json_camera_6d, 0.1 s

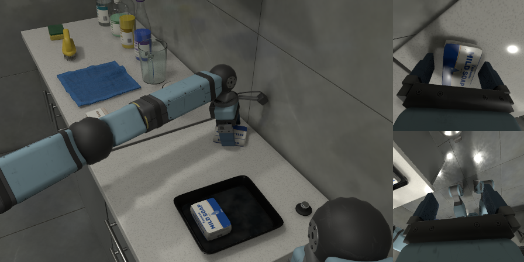R 148 241 525, -2 79 61, 25 60 -76, 94. L 100 2 1215, 18 81 56, -22 59 -78, 94. Camera 770, 2 -79 -61
{"right": {"position": [0.148, 0.241, 0.525], "rotation": [0.967, -0.140, 0.212, 0.253, 0.598, -0.760], "gripper": 0.094}, "left": {"position": [0.100, 0.002, 1.215], "rotation": [0.960, -0.018, -0.281, -0.216, 0.591, -0.777], "gripper": 0.094}}

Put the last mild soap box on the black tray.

{"right": {"position": [0.148, 0.241, 0.524], "rotation": [0.967, -0.140, 0.211, 0.253, 0.598, -0.760], "gripper": 0.094}, "left": {"position": [0.100, 0.002, 1.215], "rotation": [0.958, -0.021, -0.285, -0.216, 0.596, -0.773], "gripper": 0.060}}
